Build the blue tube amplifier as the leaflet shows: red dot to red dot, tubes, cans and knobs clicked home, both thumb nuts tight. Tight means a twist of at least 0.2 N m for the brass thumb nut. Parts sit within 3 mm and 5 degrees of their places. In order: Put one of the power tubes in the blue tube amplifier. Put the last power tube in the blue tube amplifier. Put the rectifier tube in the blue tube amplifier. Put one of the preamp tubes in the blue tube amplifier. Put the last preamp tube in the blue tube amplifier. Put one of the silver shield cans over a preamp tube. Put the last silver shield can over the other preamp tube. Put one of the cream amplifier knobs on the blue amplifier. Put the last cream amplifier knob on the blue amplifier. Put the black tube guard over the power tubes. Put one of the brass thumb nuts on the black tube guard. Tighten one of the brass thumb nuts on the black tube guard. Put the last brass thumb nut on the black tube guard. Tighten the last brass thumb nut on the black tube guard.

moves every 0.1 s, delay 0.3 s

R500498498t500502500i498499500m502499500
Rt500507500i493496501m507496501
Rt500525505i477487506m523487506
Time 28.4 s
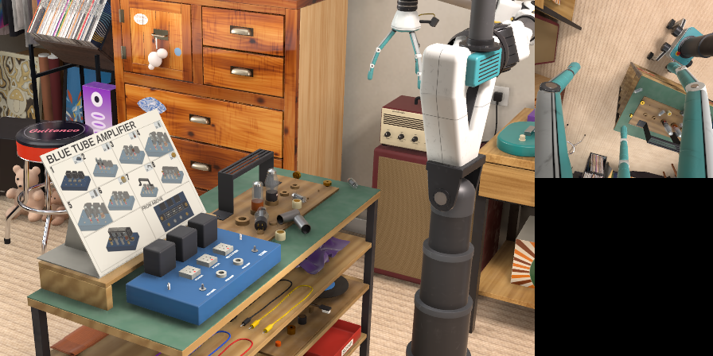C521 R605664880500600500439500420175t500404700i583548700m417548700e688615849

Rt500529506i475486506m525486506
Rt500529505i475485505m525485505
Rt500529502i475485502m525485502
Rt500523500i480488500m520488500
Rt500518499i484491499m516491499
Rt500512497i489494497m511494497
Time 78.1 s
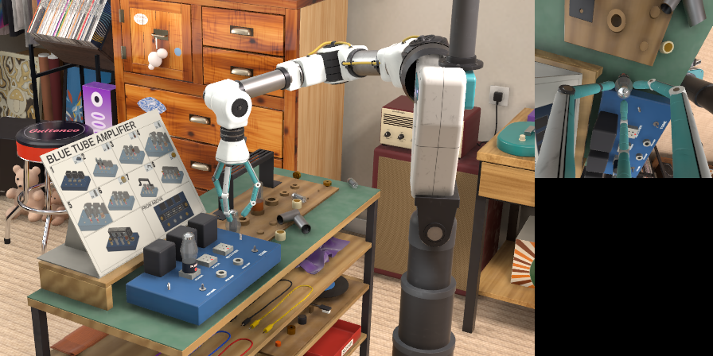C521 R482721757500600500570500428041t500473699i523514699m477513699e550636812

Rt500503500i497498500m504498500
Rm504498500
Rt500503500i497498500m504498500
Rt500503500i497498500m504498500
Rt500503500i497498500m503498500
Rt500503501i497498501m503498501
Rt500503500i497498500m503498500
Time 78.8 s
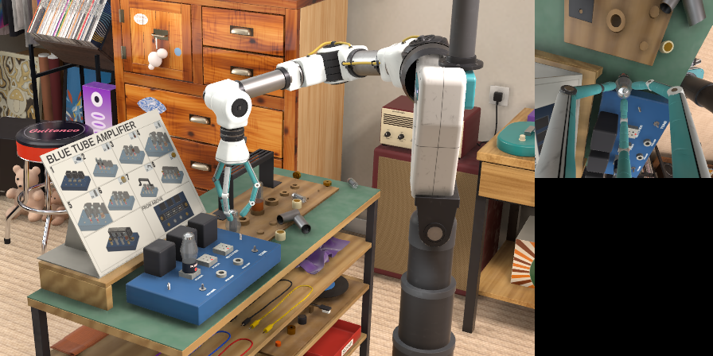C521 R482721757500600500570500428032t500477699i520512699m482511699e550636812

Rt500499500i500499500m500499500
Rt500506498i491495497m509494497
Rt500514495i481489492m519489492
Rt500521493i474486489m526486489
Rm525486489
Ri476486490
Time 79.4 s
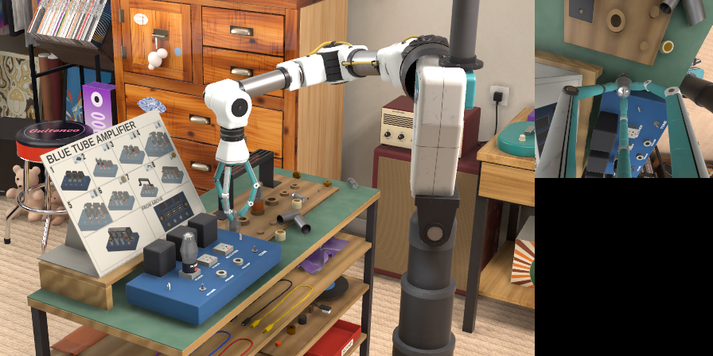C521 R482721757500600500570500428024t500480699i516509699m485508699e550636812

Rt500518494i476485490
hold
hold
R502494501
R503488503
R503478503500496500500
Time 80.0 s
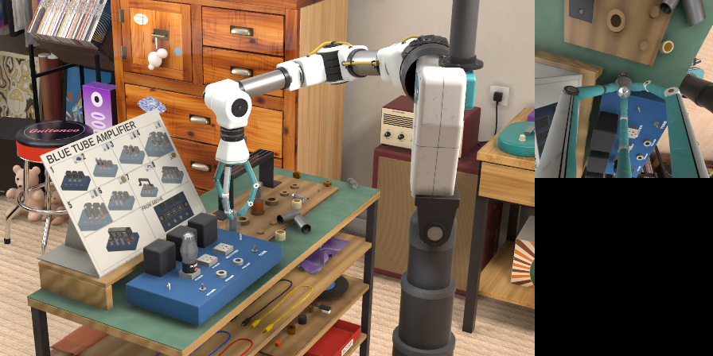C521 R482721757500600500570500428023t500481698i516509699m486508699e550636812

R503471501500490500500
R502463499500474500500
R501458499500458501500
R501454499500445501500e501478504
R501453498500438501500e500479503
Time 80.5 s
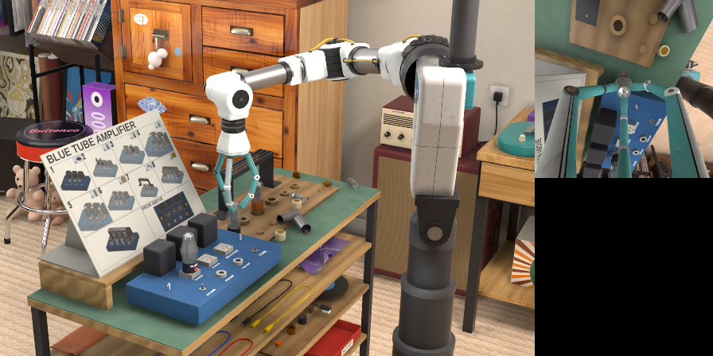C521 R482713758500600500577500436023t500481698i516509699m486508699e551633813

R500455495501436500500
R499460491501435500500
R497465485501434501500
R496471480501434501500
R494477475500434501500
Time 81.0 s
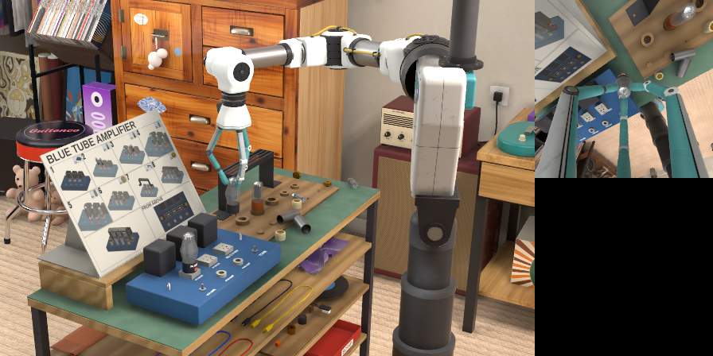C521 R482696757499600500599501511023t500481698i516509699m486508699e550625814

R493482470501434500500
R491486466501434500500i476485489m525487488e476493486
R491490463501434501500
R490492461501434501500
R490495459501435501500
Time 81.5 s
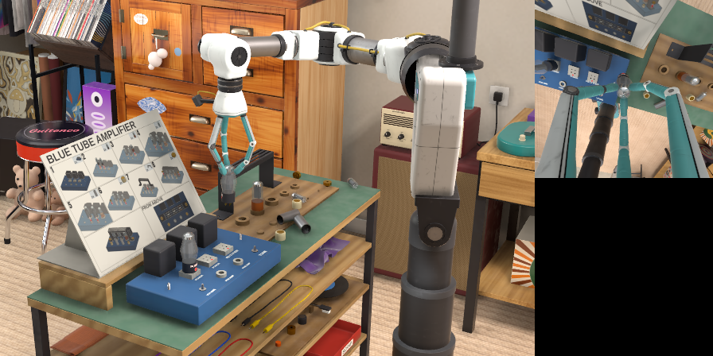C521 R479687748499600500553501585023t500481698i516509699m486508699e543623810

R489497456501435501500
R488500454501434501500
R488501453501434501500m524486489
R488501453501434501500
R488501454501434501500
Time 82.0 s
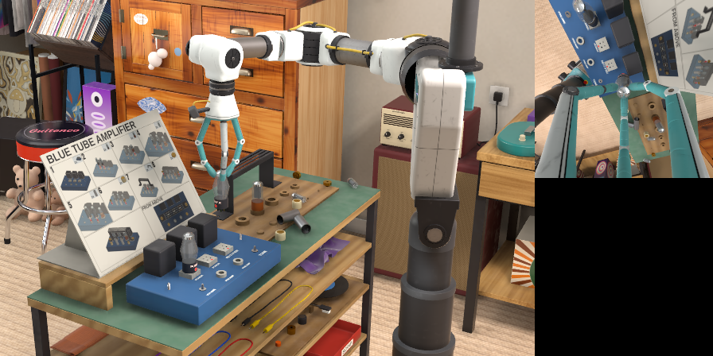C521 R475686732498600500466500594023t500481698i516509699m487509699e531622801

R488502455501434502500
R490506458501434502500
R491511464502435502500e482502476
R494520474502437501500e488504483
R497527483502441501500
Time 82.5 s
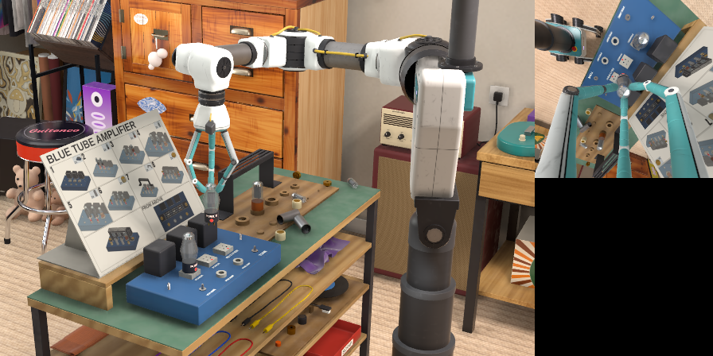C521 R469687714497600499405498532023t500481698i516509699m487509699e520622789

R499530492501454501500
R500527496501469501500
R500517498500483501500
R501509499
Ri474486489m523486490
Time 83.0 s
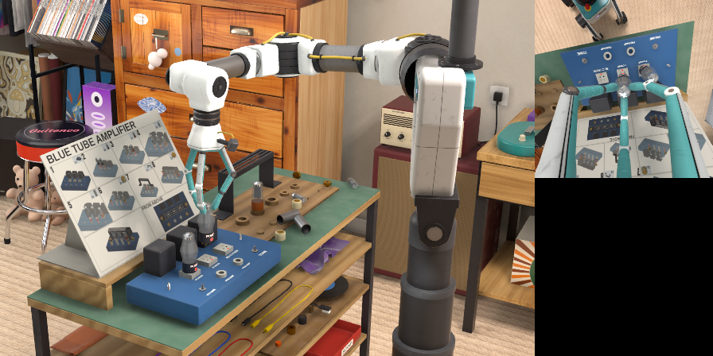C521 R467697707497600499408496460023t500481698i516509699m487509699e516625784

hold
hold
hold
R501500497501500499500
R501503497
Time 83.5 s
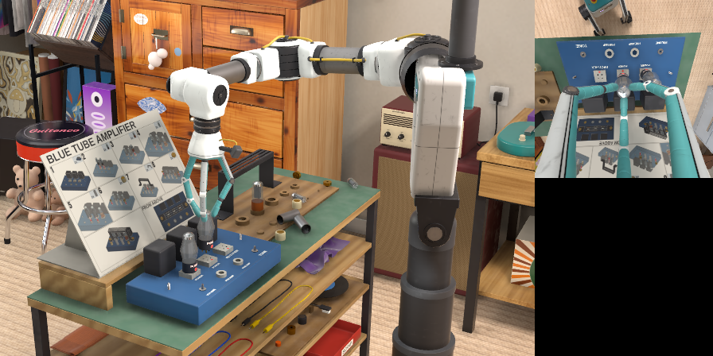C521 R467700708496600499411496454023t500481698i516509699m486508699e517626784

R501507497
R501511498500500499500
R502512499
R502511499
R501507499
hold
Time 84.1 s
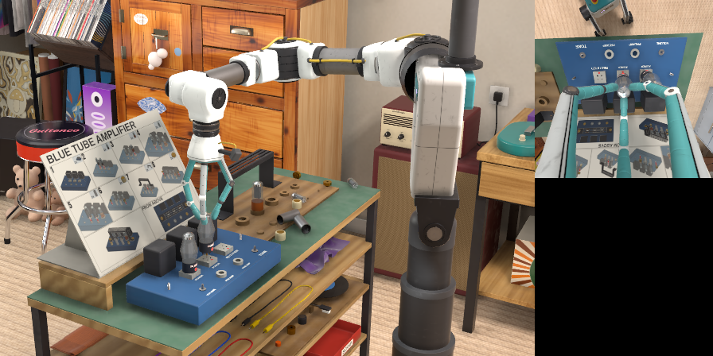C521 R467702707498600499411498454023t500481698i516509699m486508699e516628783

hold
hold
hold
R501502498t500528489i462478480m537479480
R501505498t500538483i451471470m548473470
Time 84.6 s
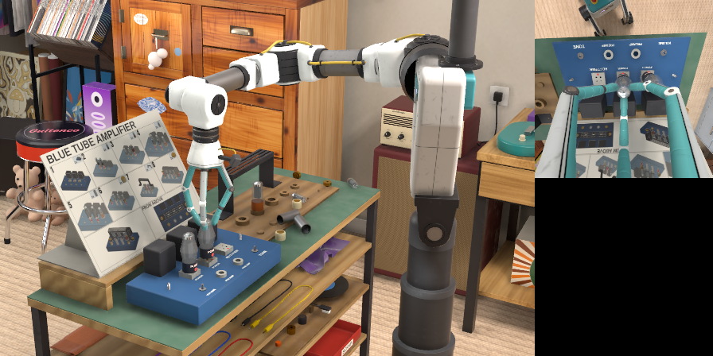C521 R467705707498600499411498454023t500481698i516509699m486508699e516629783

R501507499t500539483i450471469m549472469
R501507499t500538483i450470468
R501507499
R501510499m549472469
R501512499
R501514499
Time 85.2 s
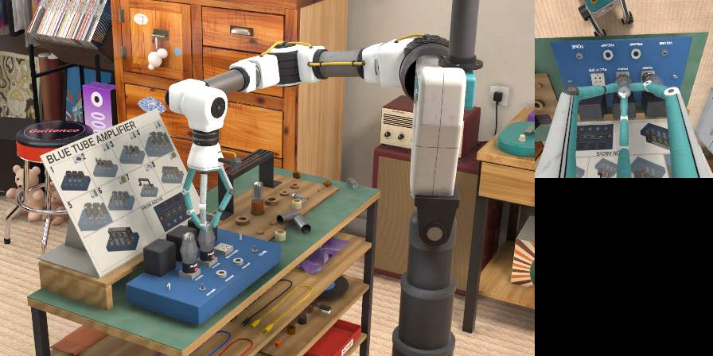C521 R467707707498600499411497454021t500483697i515510698m487508698e516630783

Rt500538483i451471470m549471469
R501513499
hold
hold
R501507499
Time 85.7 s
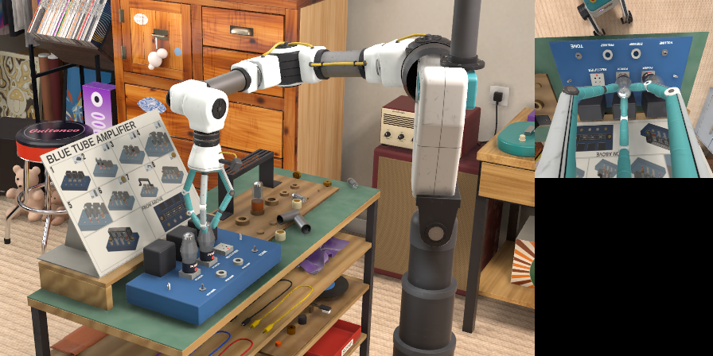C521 R467707707497600499411497454022t500483697i515510698m486509698e516630783

R501502498
R501498498
R501496498
R502495498
hold
hold
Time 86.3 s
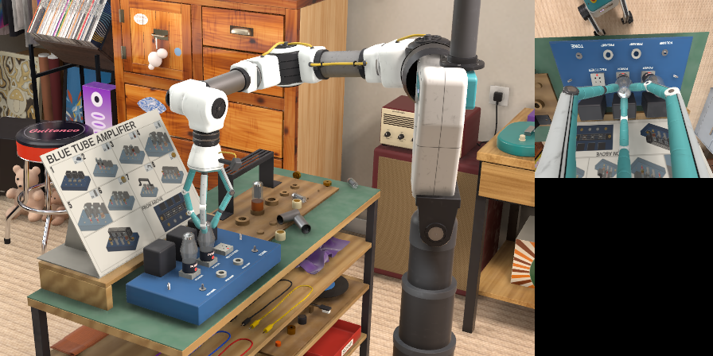C521 R467707707498600499411497454021t500483697i515510698m487508698e516630782

R501496498t500529488i461477480m538477479
Rt500510497i486492495m514492495
Rt500499500i501500500m500501500
Rt500499500i501501500m499501500
Rt500499500i501501500m499501500
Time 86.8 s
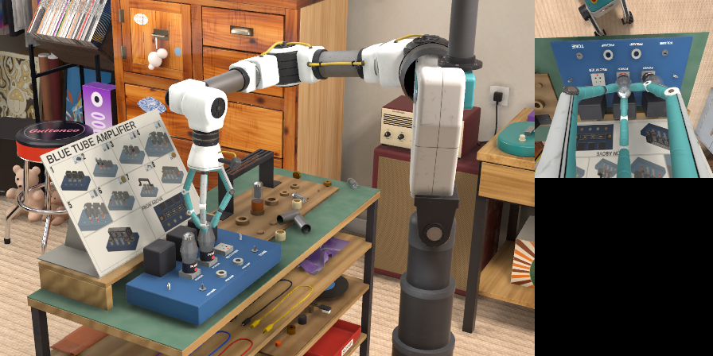C521 R467707707498600499411498454022t500482697i516510699m486508699e516630783

Rt500499500i502501500m499501500
Rt500498500i503502500m497501500
hold
Rm499501500
Rt500498500i502501500m496502500
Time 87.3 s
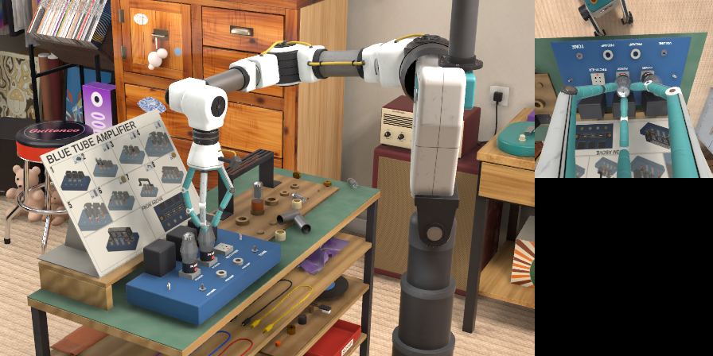C521 R467706707498600499411498454029t500479698i518511699m483510699e516629783

Rt500498501i503501500m496502500
Rt500497501m496502500
Rt500498501
Rt500498501
hold
hold
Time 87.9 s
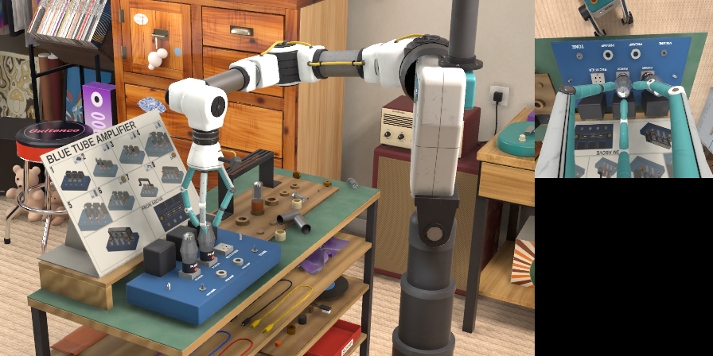C521 R467706707498600499411498454039t500474699i522513699m478513699e516630783

R502488499500502500500t500497500i503501500m497501500
R502478500500507500500
R504473506500521500500t500498500
R506477514500537500500
R509486526499550499500
R512494536499558499500
R514499543499562499500
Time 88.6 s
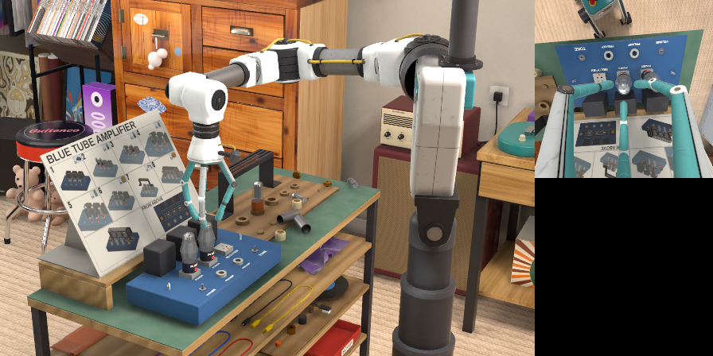C521 R468701708498600499408498461045t500471699i525514699m475514699e516627783

R515501545499564499500
R515503545499564499500
R515503545499564499500
R515503545500564499500
R515503545500564499500
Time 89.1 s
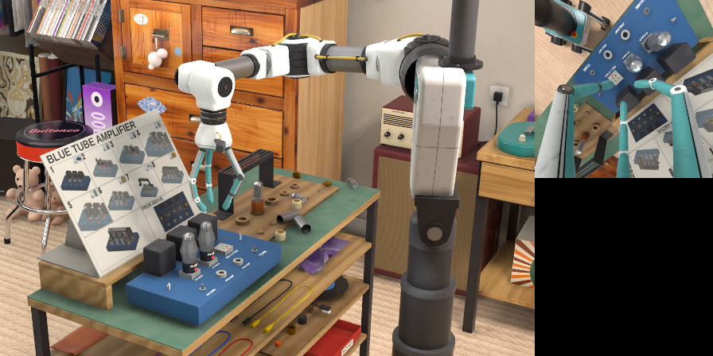C521 R472698723498600499410499543045t500471699i525515699m475514699e527628797

R515503545500564499500
R515503546500564500500
R515502546500564500500e539497526
R515503546500564499500e537496523
R515502545499564499500
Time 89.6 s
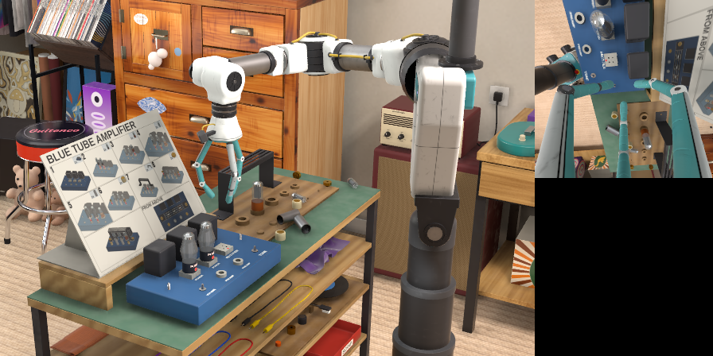C521 R478700742499600499476500597045t500471699i525515699m475514699e541629808

R515503545499564499500
R515502545500564500500
R515503545500564499500
R515502545500564499500
R515502545500564499500
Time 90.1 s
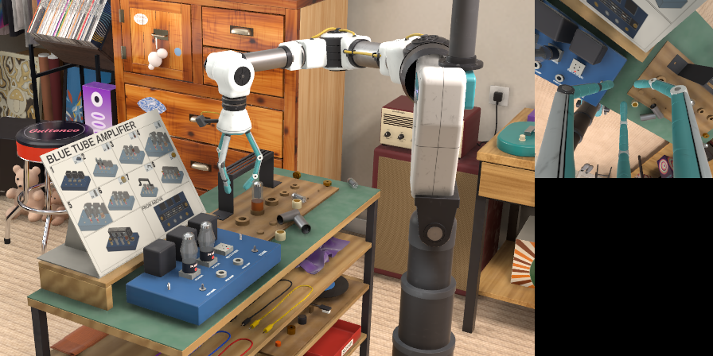C521 R483702761499600499559501581045t500471699i525515699m475514699e556627816

R515503545500564500500
R515502545501564500500
R515502546501564500500
R515503546500564499500e530491508
R514503546500564500500
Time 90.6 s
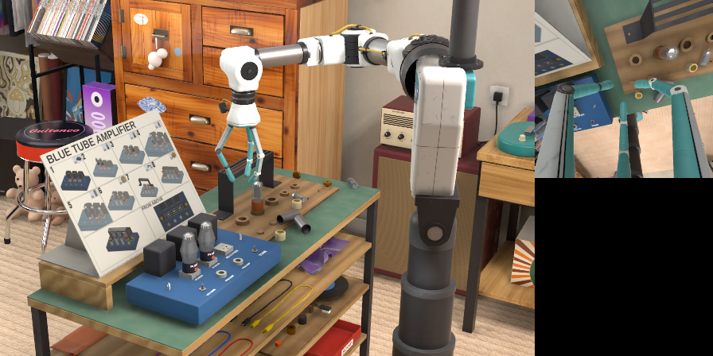C521 R489703779499600499600501505045t500471699i525515699m475514699e569626821

R515502545500563500500
R515502543500561500500
R514503540500557499500
R510508529500544499500
R506513517501530499500
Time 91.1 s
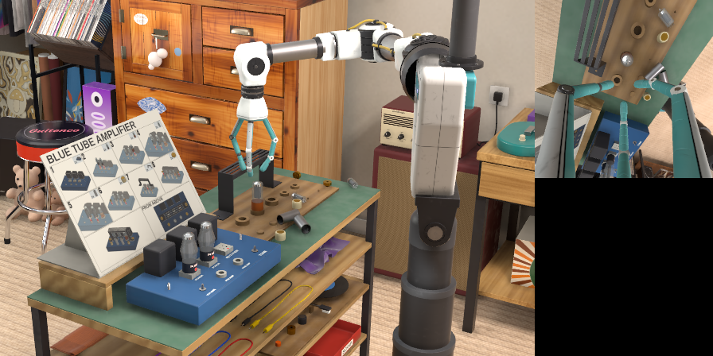C521 R494705798500600500568500427045t500471699i525515699m475514699e581623824

R503512506501516500500
R501507501
hold
hold
hold
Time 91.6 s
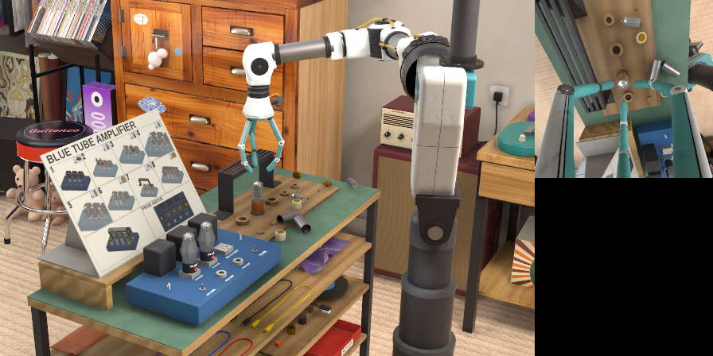C521 R497709808500600500525500403045t500471699i525515699m475514699e584623825

R500507498
R499516498
R499524498
R499526498
R500525498
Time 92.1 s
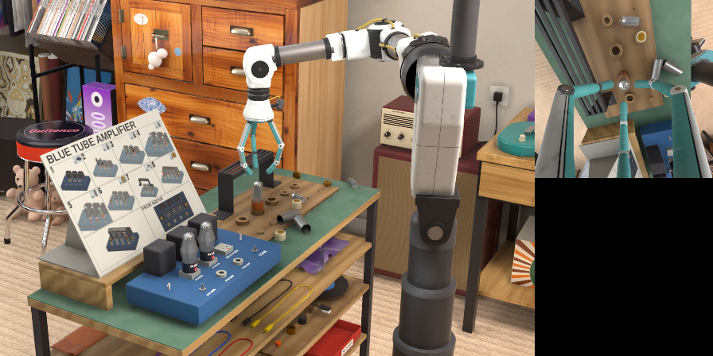C521 R497711808500600500524500403045t500471699i525515699m475514699e583624824

R501522498
R501515499
hold
hold
hold
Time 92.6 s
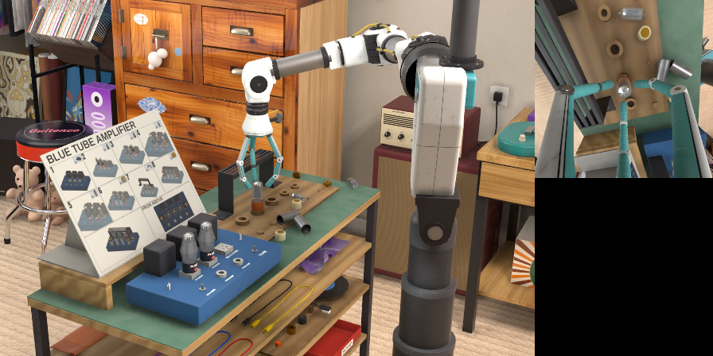C521 R497721807500600500524500403045t500471699i525515699m475514699e581626824

hold
hold
hold
hold
R501497498
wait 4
Rt500505500i496498500m504498500
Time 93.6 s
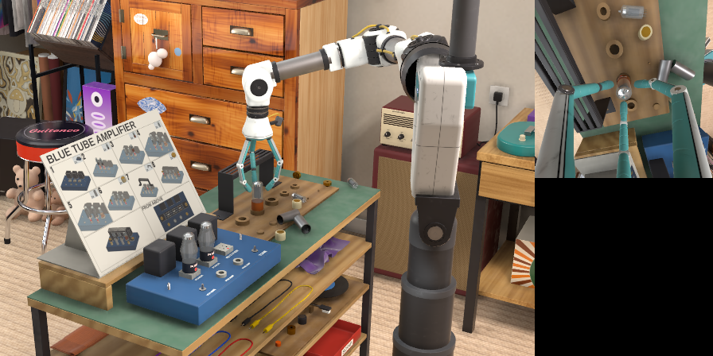C521 R497722807500600500524500403045t500471699i525515699m475514699e581626824

hold
Rm504498500
Rt500505500i497498500m504498500
Ri497498500m504498500
Rt500504500i497498500m504498500
Rt500505500i497498500m504498500
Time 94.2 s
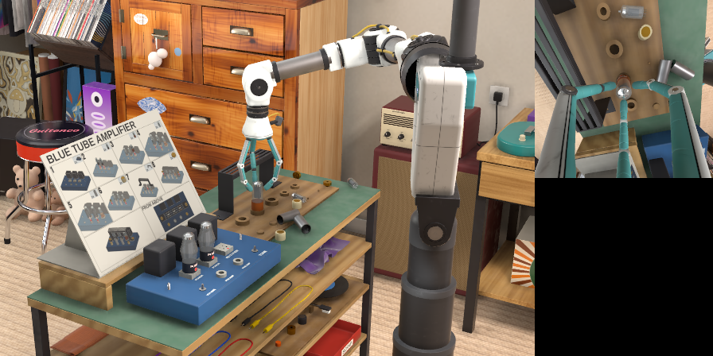C521 R497722807500600500524500403035t500477699i521512699m479512699e581626824

Ri497498500m504498500
Rt500501500i499500500m501499500
Rt500507497i489494496m511493496
Rt500515494i480488492m520488491
Rt500520492i474485489m526485488
hold
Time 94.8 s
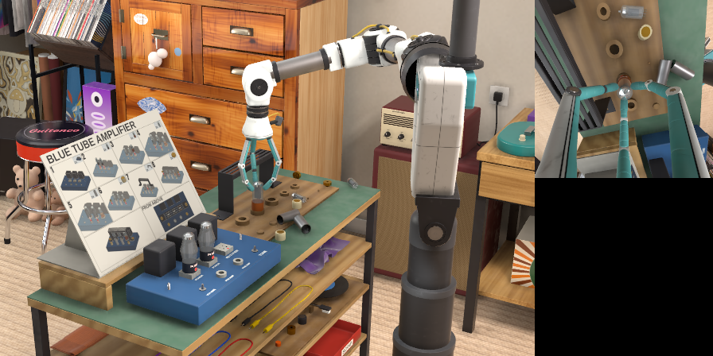C521 R497722807500600500524500403028t500481700i519511699m483510700e581626824

Rt500518494m525486490
hold
hold
R501488499500496500500
R500478498500491500500
R498472490500476500500
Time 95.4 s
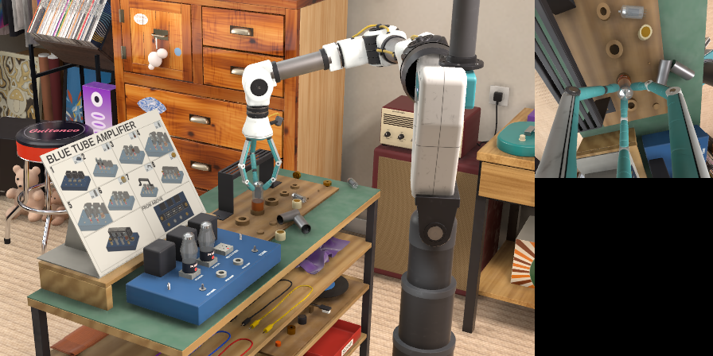C521 R497722807500600500524500403024t500483698i518511699m484510699e581626824

R497473480500461500500
R494477469500449500500
R492481460500442501500e486498498
R491484455500439501500
R491485453500438500500
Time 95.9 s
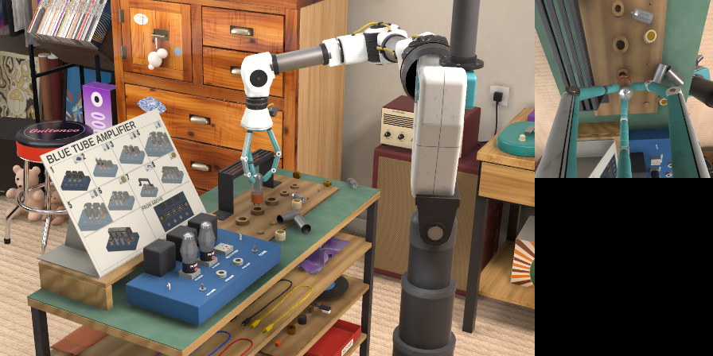C521 R496714804500600500550500413024t500483698i518511699m484510699e582625824

R491485452500438500500
R490485452500438500500
R490485452500438501500
R490485452500438501500
R491485452500437501500
